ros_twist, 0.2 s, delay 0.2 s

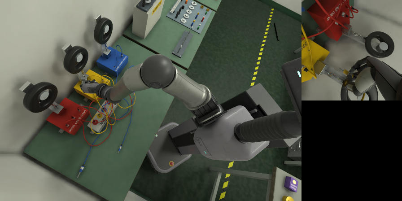R 434 -530 208, -12 -88 -46, 99 -14 2, 1, tips 15 29 90, 16 46 91, 6 37 54, -9 36 48. Base. Camera 428 -128 891, -31 -24 -92, -86 48 17

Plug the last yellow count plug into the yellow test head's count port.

twist: {linear: {x: 0.003, y: -0.005, z: -0.132}, angular: {x: -0.05, y: -0.03, z: 0.04}}
gripper: {position: 0.000}
thumb: {thumb_x: 0.000, thumb_y: 0.000, thumb_z: 0.000}
index: {index_x: 0.000, index_y: 0.000, index_z: 0.000}
middle: {middle_x: 0.000, middle_y: 0.000, middle_z: 0.000}
ring: {ring_x: 0.000, ring_y: 0.000, ring_z: 0.000}
cmd_vel: {linear: {x: 0.000, y: 0.000}, angular: {z: 0.00}}
